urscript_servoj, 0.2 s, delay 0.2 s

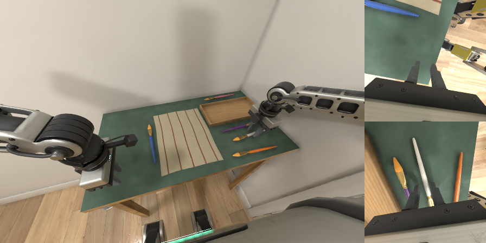R joints 72 78 -92 103 -98 72 -70, 382 -406 25, 0 0 -100, -99 -11 0, 28. L joints 111 42 -127 138 -96 64 6, 280 153 87, 0 0 -100, -100 -6 0, 28. Torso joints 399. Base. Head -12 48. Camera 117 -16 470, 65 -14 -74, -21 -98 0
servoj([1.2531, 1.3579, -1.6014, 1.7897, -1.7157, 1.2507, -1.2238]) # right
rq_move(190) # right
servoj([1.9405, 0.7363, -2.2150, 2.4109, -1.6756, 1.1124, 0.1037]) # left
rq_move(191) # left
set_torso([0.399])
set_base([0.000, 0.000, 0.0000])
set_head([-0.2086, 0.8389])

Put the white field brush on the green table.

servoj([1.2368, 1.3490, -1.6083, 1.7784, -1.7242, 1.2293, -1.2231]) # right
set_base([0.000, 0.000, 0.0003])
